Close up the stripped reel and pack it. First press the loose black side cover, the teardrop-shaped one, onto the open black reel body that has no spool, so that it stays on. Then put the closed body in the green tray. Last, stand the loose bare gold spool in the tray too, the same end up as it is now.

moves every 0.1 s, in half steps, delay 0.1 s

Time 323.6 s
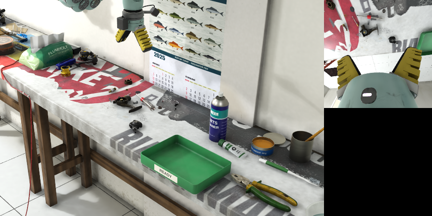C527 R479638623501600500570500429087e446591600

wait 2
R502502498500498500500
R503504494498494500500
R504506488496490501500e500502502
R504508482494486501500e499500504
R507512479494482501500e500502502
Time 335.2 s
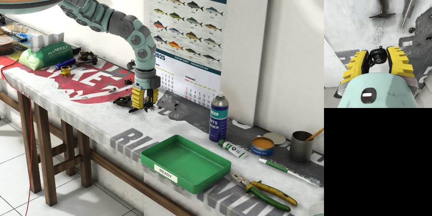C527 R490682610500600500571500571039e453613619

R457460565e451468505
R444462557500498500500e444470496
R438464552e446482484
R439466550500498500500e450488479
R439466550e456490480
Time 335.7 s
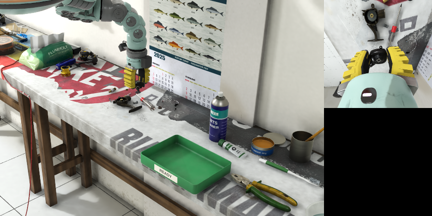C527 R480671627500600500569500572039e442606620

R445468547500496500500e468494485
R456474538e480502487
R471482522e489504490
R486492510
R495498503
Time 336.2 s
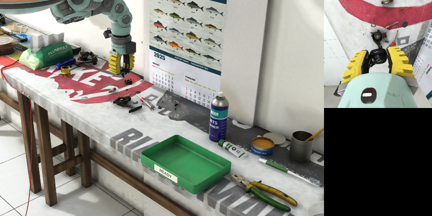C527 R468664638501600500568500574039e434605615

hold
hold
R500504500
R500514500e502516500
R500532500e502532500
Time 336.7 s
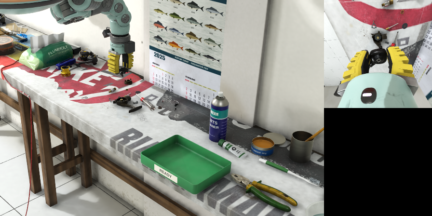C527 R467664638500600500567500574039e434605615

R500546498e502544500
R500550498e502546500
R500542500e502542500
R500536502e500536502
R500536502e500538502
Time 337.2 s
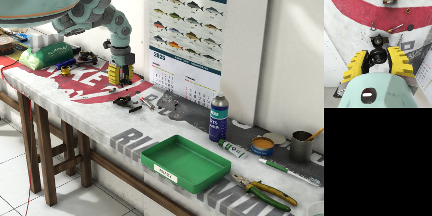C527 R467675638500600500568500574039e434615615

R500538500e500540502
R500530498e500538500
R500514500e500524500
Re500508502
hold
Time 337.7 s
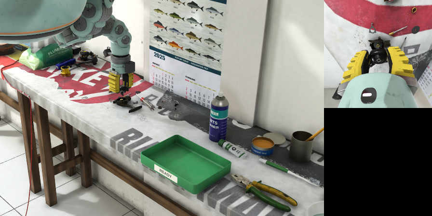C527 R467682638500600500568500574039e434624615

R500502500
hold
hold
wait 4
R496520501e503516494
R492538503500502500500e506530489
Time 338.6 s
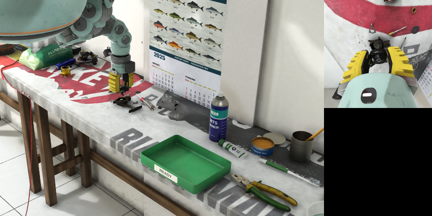C527 R467682638500600500568500574039e434624615

R494540499
R496526499
R500516500
R500510500
R500508500
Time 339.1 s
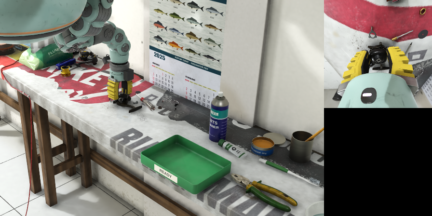C527 R466690639500600500568500573038e435629614

hold
R500504500
R500504500500500500510
R500504500500500500509
hold
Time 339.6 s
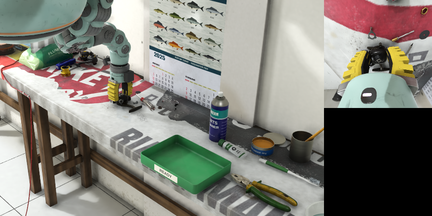C527 R466691639500600500568500573039e435629614

hold
hold
R498500500
hold
R498494498
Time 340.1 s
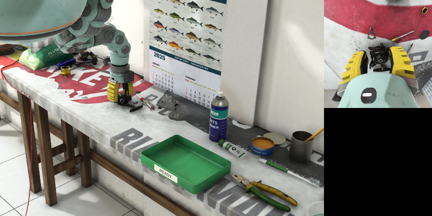C527 R467691639501600500568500573048e435629614

R500486498
R500476500
R502472502
R502480500
R500492500
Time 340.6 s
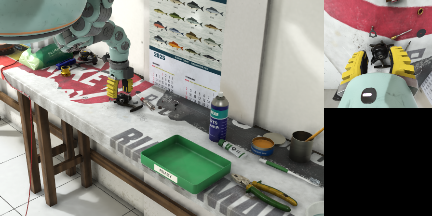C527 R466687639500600500568500573048e434627613

hold
hold
hold
R500500500500524500461e502502500
R500500500500546502500
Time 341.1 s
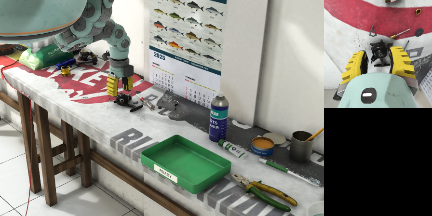C527 R466686639500600500568500573048e434627613

R500500500500558502500e502498502
R500500500500556500500
R500500500500536500500e500502498
R500500500500514500500
hold
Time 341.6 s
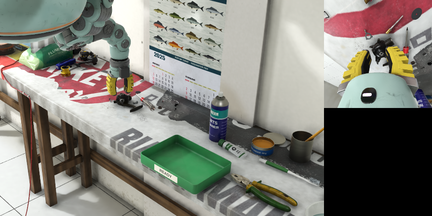C527 R466686639500600500592500540031e434627614

R502502500
R508506499
R514510498
R510510499
R502510500
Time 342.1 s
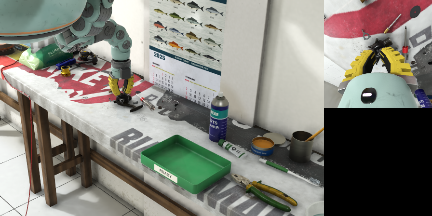C527 R468687638500600500592500539011e435628614

R500508500
R500506500
R500506500
R500510500500500500497
R500512500500500500505
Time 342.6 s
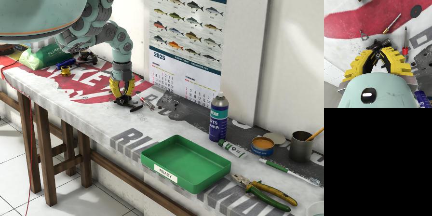C527 R468689639500600500592500539011e436629614

R500514500
hold
hold
R498512500
hold
hold
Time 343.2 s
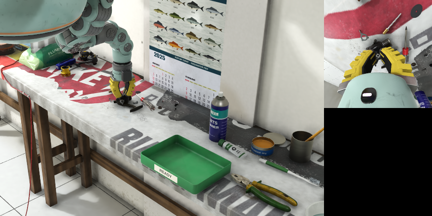C527 R468689639500600500592500539011e436629614

R498496500500500500540
R498484500500500500540
R501484506502500500540
R504490515502500500539
R502498512500500500500
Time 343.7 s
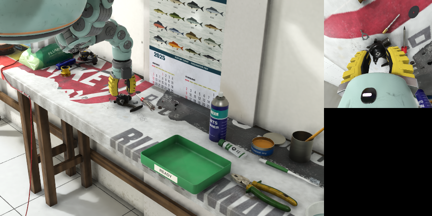C527 R468687639500600500592500539042e436628614

hold
R500500500
hold
hold
hold
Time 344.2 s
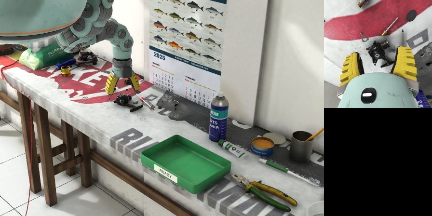C527 R468687640500600500592500539069e436628616

R502518500
R502536500500502500500
R500542500
R498536500
R500526500
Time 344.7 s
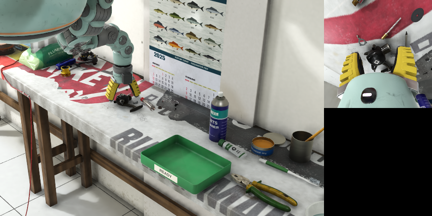C527 R469693641500600499593501538069e437631616

R500518498
hold
R500502500
hold
R500500500500500500479
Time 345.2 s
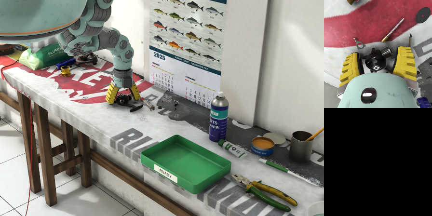C527 R469696640500600500592500538069e438633615

R500500500
hold
hold
hold
hold
hold
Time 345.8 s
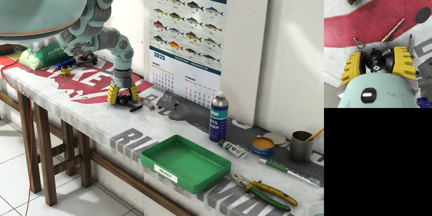C527 R469696640500600500592500538057e438633615

hold
hold
hold
hold
hold
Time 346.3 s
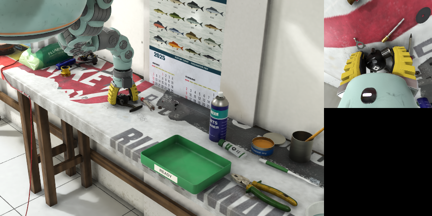C527 R469697640500600500592500538056e438633615

R500496500
R500492500
R500482500
R500468500e491480505
R500450500
R502430500500500500500
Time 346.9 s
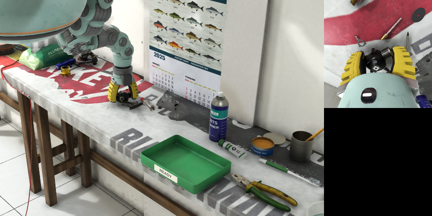C527 R469693640500600500593500538056e437631616

R502436500
R500466502
hold
hold
hold
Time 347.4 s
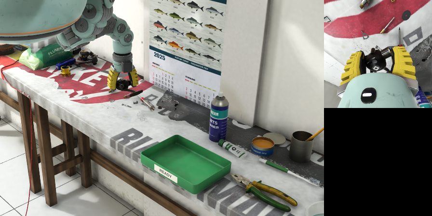C527 R469682640500600500593500538056e436626616

R513498482500506500500
R525498463500514500500
R549500450500522500500e523502495
R570500447500528500500e536496515
R585498441500532500500e552500521
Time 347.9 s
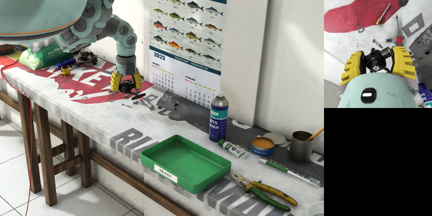C527 R474682634500600500595500530056e438627614

R586498431498534500500e559500522
R578498422498534498500e563502515
R570498415500534498500e563498509
R559500407500534500500e568502501
R552500400498534500500e573500498
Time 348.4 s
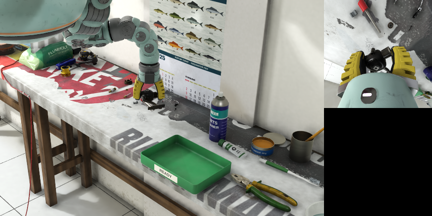C527 R494681616500600501600500501056e453626619

R541498397498534500500e574496490
R529498393498536500500e571498480
R519498390500536500500e571498469
R515498389500536500500e572500460
R529496393498534498500e578504446
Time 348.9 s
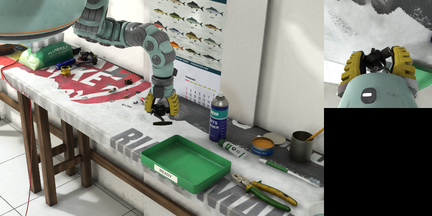C527 R503681589499600500596501470056e472626615

R545498397498534500500
R552498400500534500500e583500425
R554496401500536500500e580490420
R553496408498534498500e564490418
R548496416498530498500e548494420
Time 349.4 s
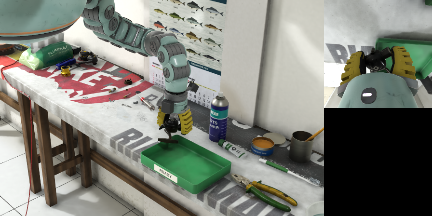C527 R513681563499600501582501443056e493627598

R535498434500524498500e529496433
R525498451500516500500e519496450
R513500476500510500500
R505500493
hold
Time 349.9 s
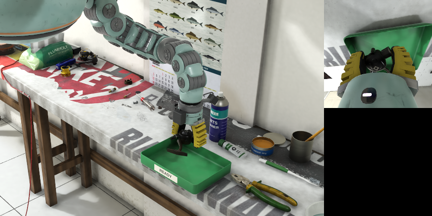C527 R522681547499600500570501429056e501626582

hold
hold
R500508500e500510502
R500526500e500526502
R500542500e500540500
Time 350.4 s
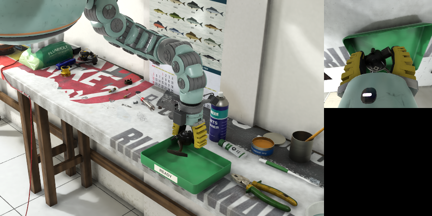C527 R522682547500600500570500428056e501626582

R500550498e498546500
R500550500e498548500
R500544500e500544502
R500530500e501534504
hold
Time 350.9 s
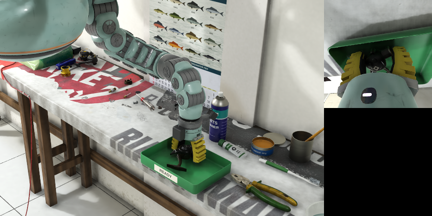C527 R522695547500600500570500428056e500638582

hold
hold
hold
hold
R500502500
R500502500500500500510
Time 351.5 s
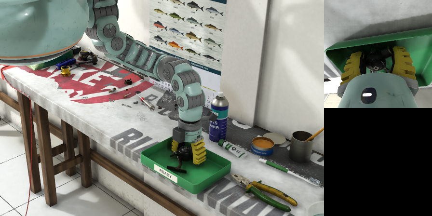C527 R522695547500600500570500428056e501640582

R500502500500500500508
hold
hold
R500498502
R500490500
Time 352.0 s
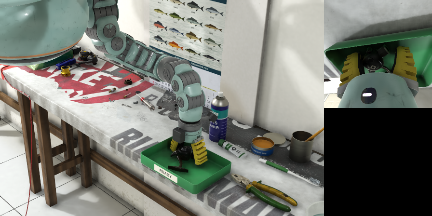C527 R522696547500600500570500428067e501640582

R500478500
R502460498e513472508
R501448504e516464514
R497444524e512464530
R491450549500500502485
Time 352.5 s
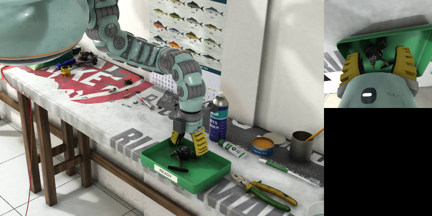C527 R522686548501600500570500428067e503635584

R487470579
R484486601
R480498612502498502500
R480500612502496502500e449498588
R479502610502490502500e445500579
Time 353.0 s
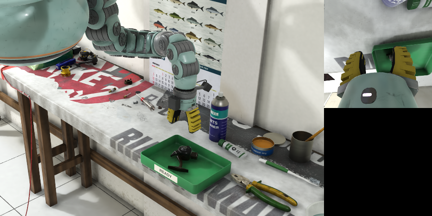C527 R518680570500600500570500429056e499630603

R477500610504484503500e438502570
R475502610506482503500e437502562
R475500608506482501500e436496556
R473500607506482501500e433500547
R471498607506482501500e430498541
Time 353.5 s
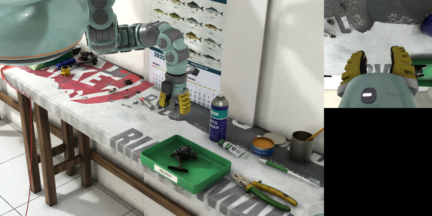C527 R512680598499600503579503439053e483630620

R465498604504482501500e431504533
R459498603504480501500
R450498598506480501500e429498520
R443496593506482499500e427496514
R434496586506482499500e423484514
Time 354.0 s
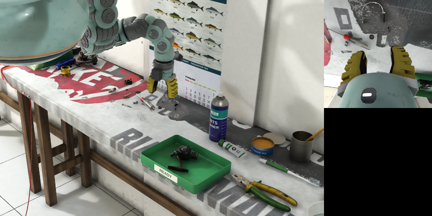C527 R502679625498600507588505453053e465630629

R428494583506482499500e424478510
R424494580506482501500e428494498
R422494578506482499500e439514489
R421494578506482499500e443514488
R421492578506482499500e450506493
